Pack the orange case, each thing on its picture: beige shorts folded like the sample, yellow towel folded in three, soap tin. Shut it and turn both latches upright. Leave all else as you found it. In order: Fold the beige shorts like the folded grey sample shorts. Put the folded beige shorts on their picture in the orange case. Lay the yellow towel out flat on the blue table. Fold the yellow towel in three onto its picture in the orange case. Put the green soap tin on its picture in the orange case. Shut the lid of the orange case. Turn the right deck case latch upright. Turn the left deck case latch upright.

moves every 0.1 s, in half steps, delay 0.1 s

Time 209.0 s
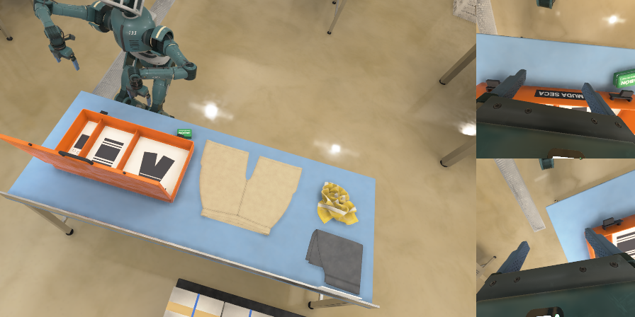C560 R303833571500600500592500460110e268791636 L403859539500600500592500460110e473816564

hold
L508494497498498500500
L518486495496494500500
L533476490494488498500
L549466487492482499500
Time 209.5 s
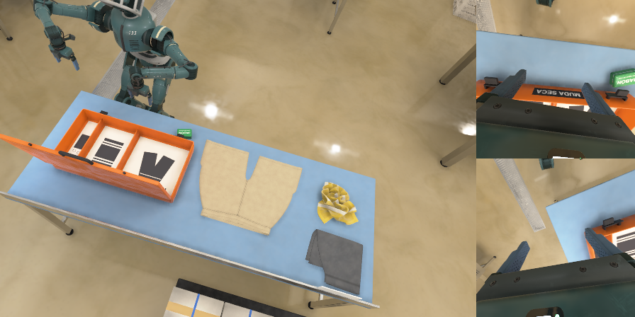C560 R303833571500600500592500460110e268791636 L405857538500600498593499463110e474815565

L561456482490478499500
L571448479486476499500
L577444477486474499500
L579442477486472499500
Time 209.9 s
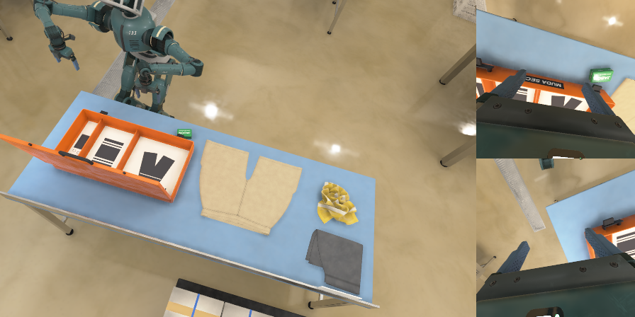C560 R303833571500600500592500460110e268791636 L419847534502599489598496479110e481815571

L579442477486472497500
L579444479486474497500
L579444479486474499500
L579444479486472499500
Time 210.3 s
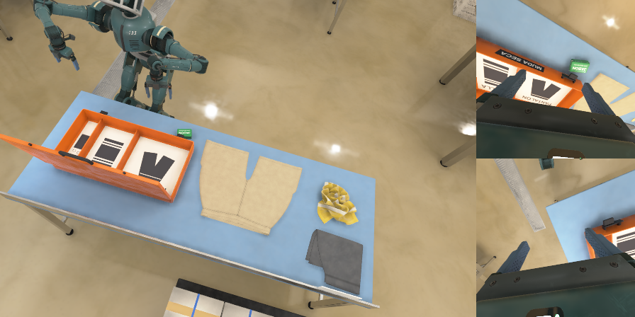C560 R303833571500600500592500460110e268792636 L436834529506598480600494500110e488815577

L579444477486472497500e516486523
L579444477486474497500e516474527
L579442479486474497500e514472527
L579444479484474497500e512474525
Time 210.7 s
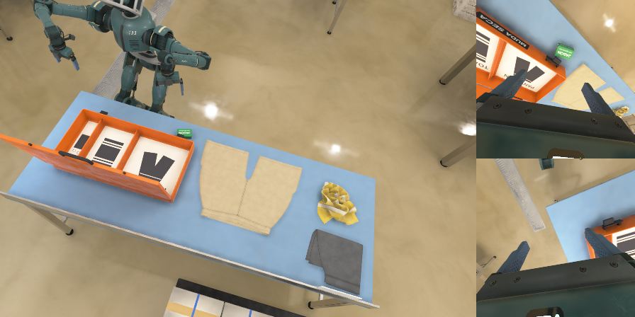C560 R303833571500600500592500460110e268791636 L453821523512595471598495521110e492812582

L577444477484474499500e507478520
L577442477486472499500e503478514
L575446481488474497500e499480508
L565452484488478497500e498484506
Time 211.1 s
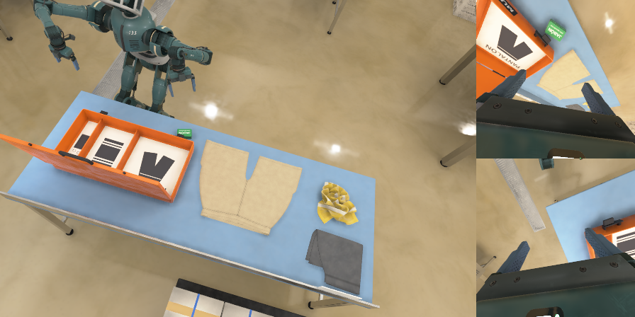C560 R303833571500600500592500460110e268791636 L470809518519591464591498541110e493807587

L551462486490482499500e498488504
L537472489492488499500
L522486493496492498500
L508494495
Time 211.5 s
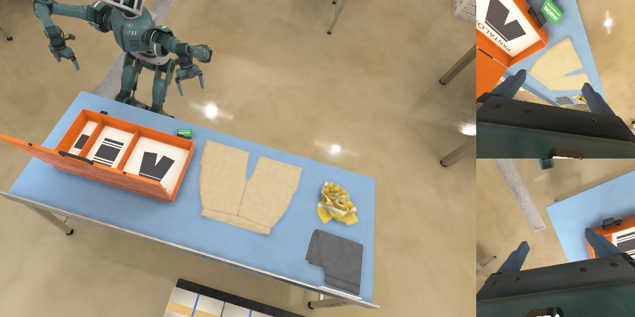C560 R303833571500600500592500460110e268791636 L480802516524589460585500552110e493804587

hold
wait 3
B500501500
B500503500
B500505500
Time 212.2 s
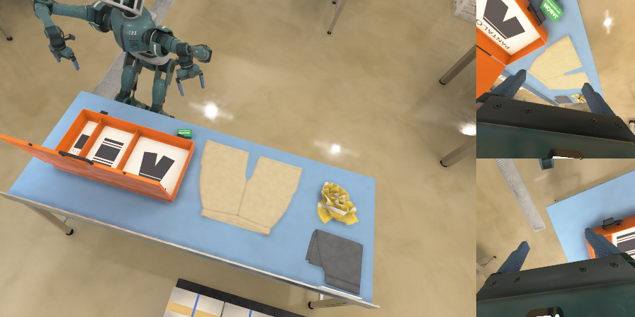C560 R303833571500600500592500460110e268791635 L481801515525588460585500553110e493803587

B501506501
B501508501
L500500500 B501509501
B501510501
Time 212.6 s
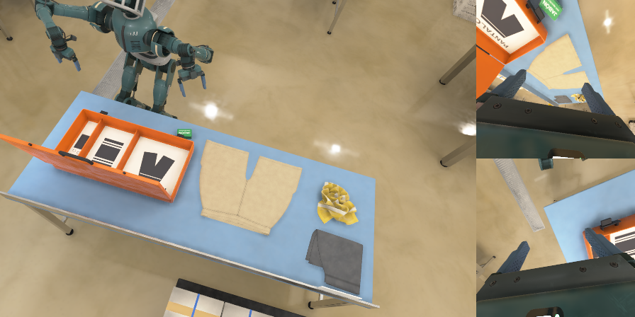C560 R306833570500600500592500461110e270791634 L483801514525588460585500553110e495803586

B501511501
B501513501
B501515501
B501516501
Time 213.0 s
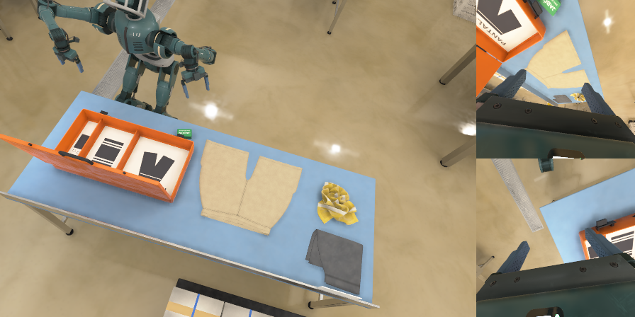C560 R310833567500600500592500461110e275791631 L488801512525588461585500553110e500803584

B501517501
B502519502
B502520502
B502521502
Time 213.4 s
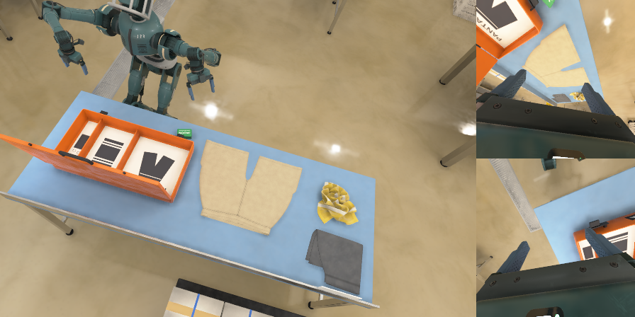C560 R317833564500600500592500461110e282791627 L495801509525588461585500553110e507803581

B502522502
B502524502
B502525502
B502526502
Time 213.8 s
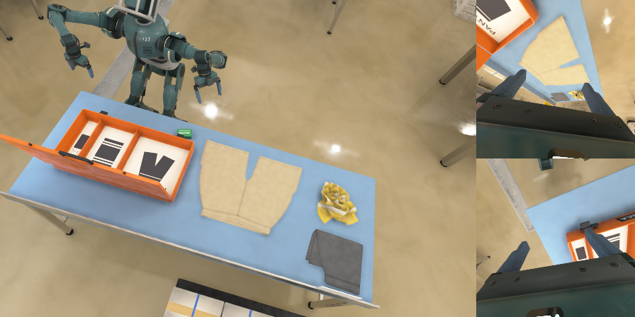C560 R327833559500600500592500462110e290791622 L505801505525588461584500554110e516803577

B502527502
B502529502
B502530503
B503530503
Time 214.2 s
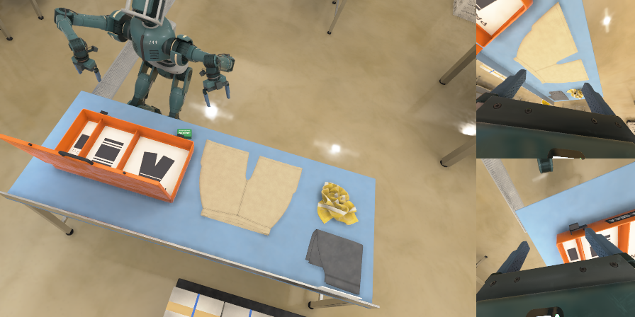C560 R338833553500600500593500462110e301791616 L516801501526588461584500554110e527803573

B503531503
B503532502
B502533502
B503534503
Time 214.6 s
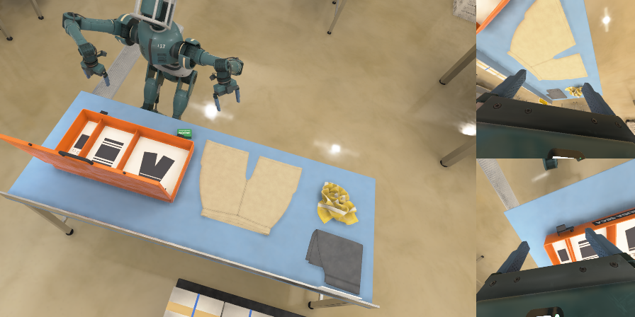C560 R351833546500600500593500463110e314791609 L530801495526588461583500555110e540803567

B503535503
B503536503
B503537503
B503537503
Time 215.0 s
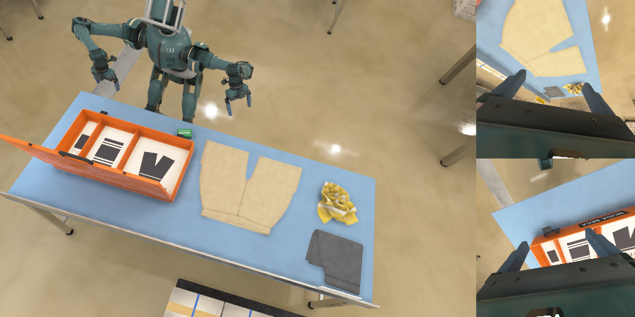C560 R365833538500600500593500464110e327791601 L545801489526588461583500556110e554803562

B503537503
B503538503
B503539504
B503540504
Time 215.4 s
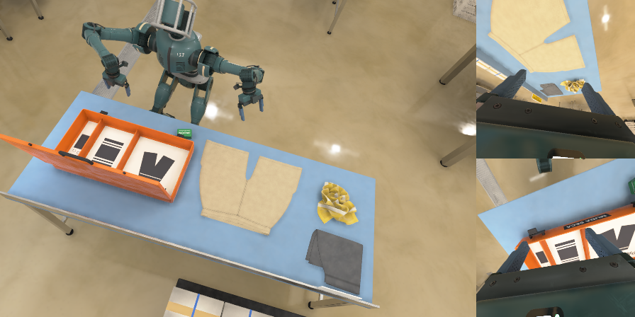C560 R381833531500600500594500465110e343791593 L561801483527588462582500557110e569803556

B503540503
B503540503
B503540503
B504541504
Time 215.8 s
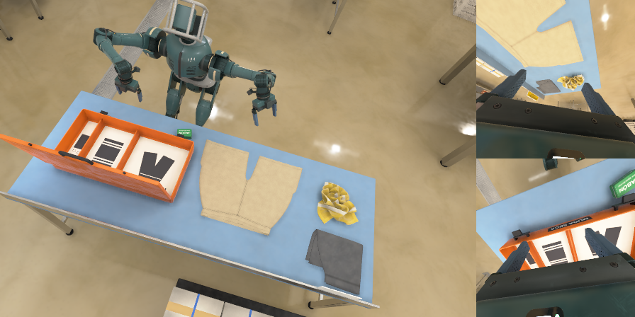C560 R398833522500600500594500466110e359791585 L578801477527588462582500558110e586803549

B504541504
B503541504
B503541503
B503541503
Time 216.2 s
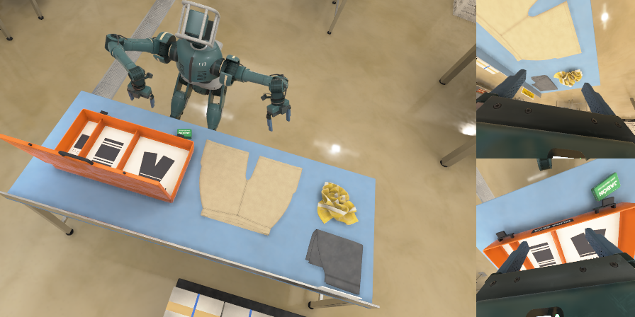C560 R415833514500600500594500467110e375791576 L596801471527588462581500558110e603803543

B504542503
L500500500 B504542504
B503541504
B503541503
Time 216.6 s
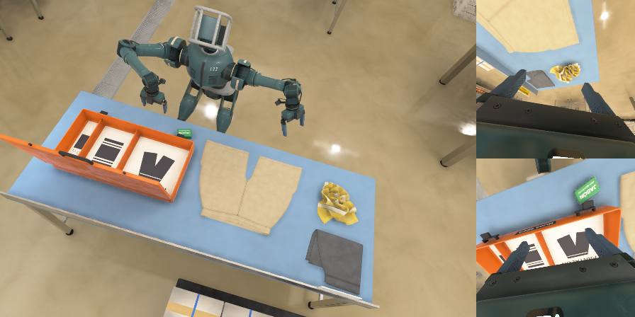C560 R433833506500600500595500468110e392791567 L614801464528588463581500559110e620803537

B503541503
B504541503
B503540504
B503540504
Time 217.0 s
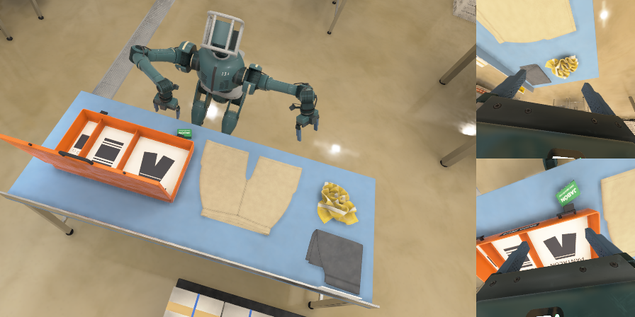C560 R450833498500600500595500469110e409791559 L632801458528588463580500560110e637803531

B503539503
B504539503
B503539503
B503538503
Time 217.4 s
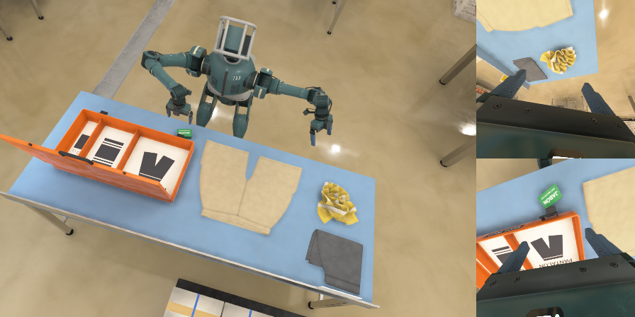C560 R467833491500600500595500470110e426791551 L649801453529588463579500561110e654803526

B503537503
B503537503
B503536503
B503536503
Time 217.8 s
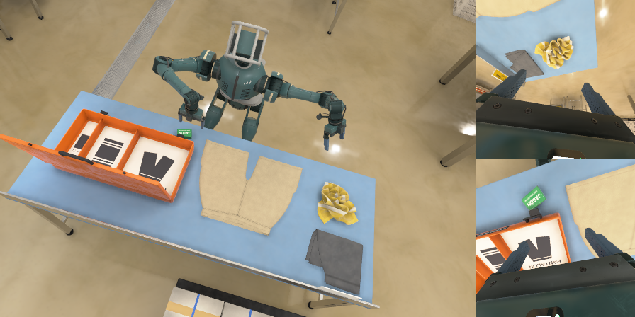C560 R483833484500600500596500471110e441791544 L666801448529588463579500562110e670803520

B503534503
B503534503
B503533503
B502532503
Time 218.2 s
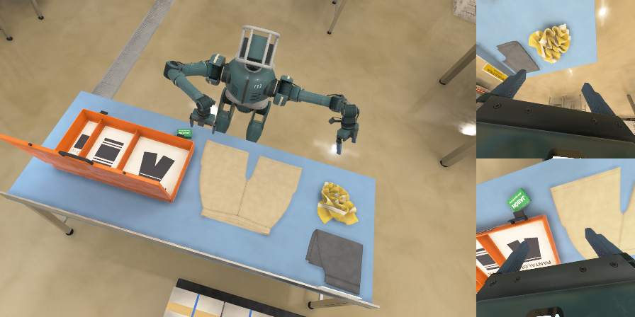C560 R499833478500600500596500472110e456791537 L681801443529588464578500562110e685803516

B502531503
B502530502
B503529502
B503527502
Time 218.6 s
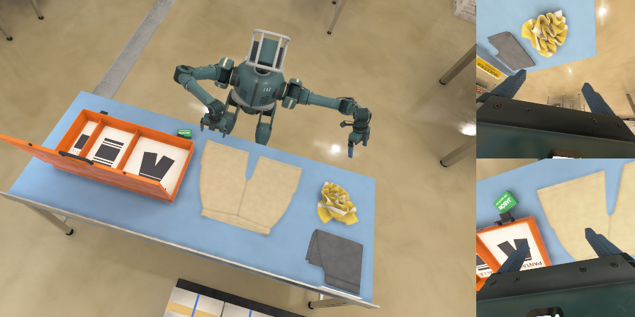C560 R512833472500600500596500472110e469791532 L695801439529588464578500563110e698803512

B502526503
B502525502
B502525502
B502523502
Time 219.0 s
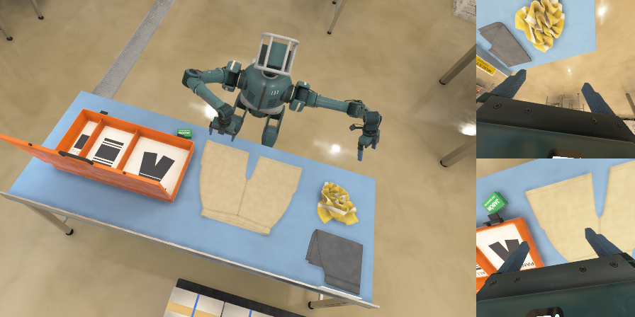C560 R524833468500600500596500473110e480791527 L707801436530588464577500564110e709803509

B502522502
B502521502
B501519502
B501518501
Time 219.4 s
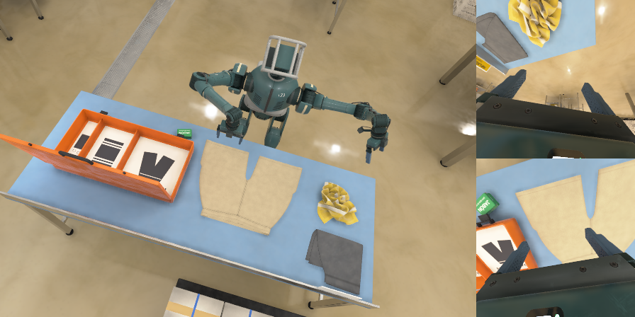C560 R533833464500600500596500474110e489791522 L717801433530588464577500564110e719803506

B501517501
B502515501
B501514501
B501512501
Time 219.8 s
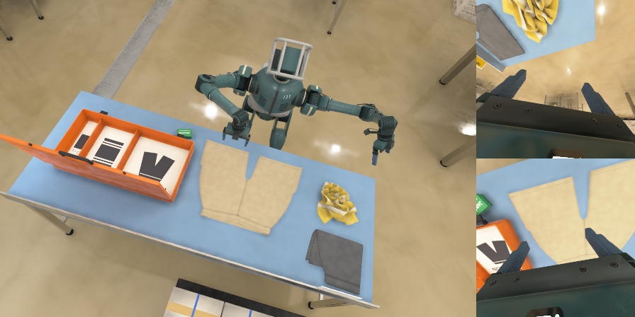C560 R541833461500600500597500474110e497791520 L725801431530588464577500564110e726803504

B501511501
B501509501
B501508501
B501507501
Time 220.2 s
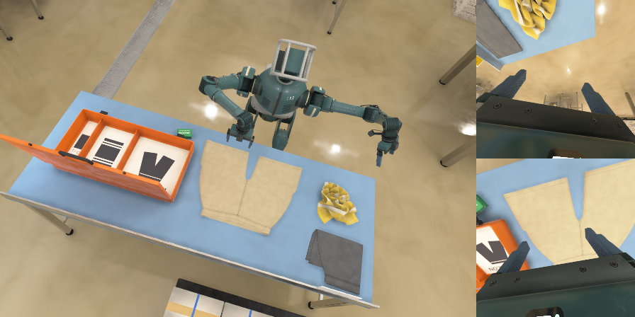C560 R546833459500600500597500474110e501791518 L729801430530588464576500565110e731803503

B500506500
hold
B500502500
hold
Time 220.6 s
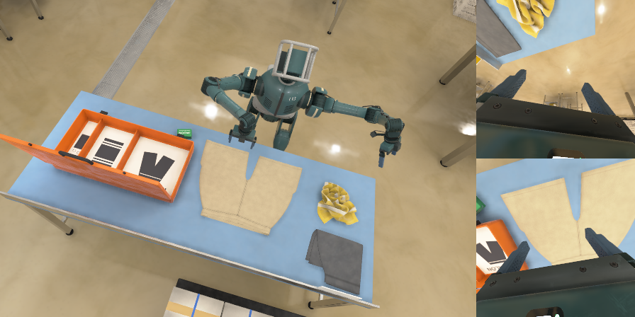C560 R548833458500600500597500474110e504791517 L732801429530588465576500565110e733803502

hold
hold
hold
hold
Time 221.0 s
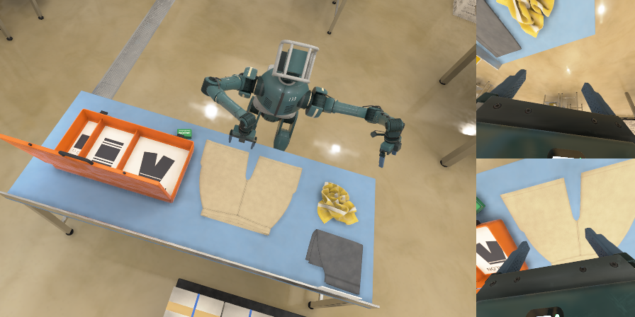C560 R548833458500600500597500474110e504791517 L732801429530588465576500565110e733803502

L500502498
L492506495502504500500
L481510489504510502500
L469518480506516502500
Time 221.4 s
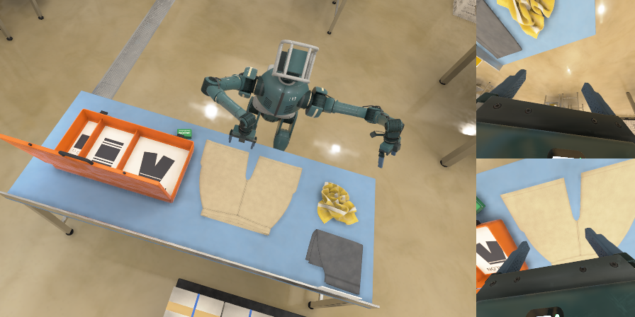C560 R548833458500600500597500474110e504791517 L731802428529589465578499563110e733803502

L460524475506522502500
L452530467508526501500
L445532464510530503500
L441534464512532503500
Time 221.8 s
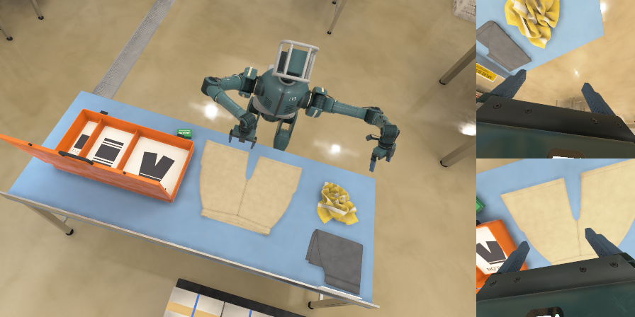C560 R548833458500600500597500474110e504791517 L722808422522591466587497549110e731802499

L441534464510532503500
L443534464510530503500
L443534464510530503500
L443534464510532503500e474486472
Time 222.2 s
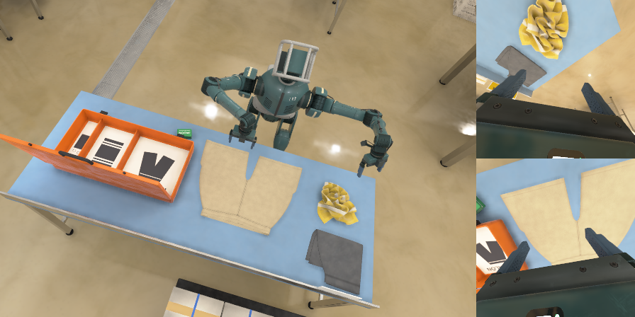C560 R548833458500600500597500474110e504791517 L709815415513594470596495527110e727801493

L443534464510532503500
L443534464510530503500
L441536464512530503500
L444534466512532503500
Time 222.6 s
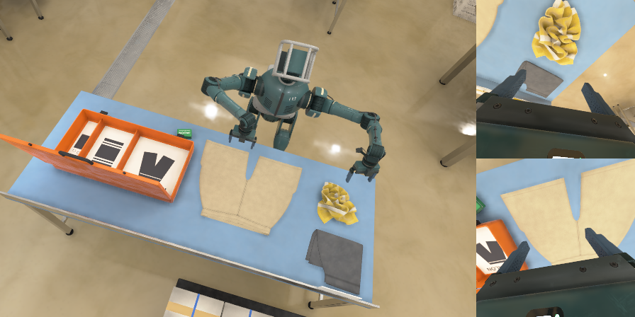C560 R548833458500600500597500474110e504792517 L696823407504597476600496503110e721798486

L446532466510530503500
L450530469508528501500
L456528473506524502500
L467520480506518502500
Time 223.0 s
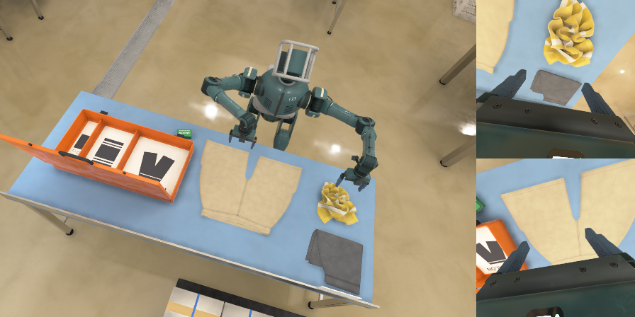C560 R548833458500600500597500474110e504791517 L685830400498599484598498481110e712798477

L479514485504512502500
L489506493
hold
L500500500500500500500
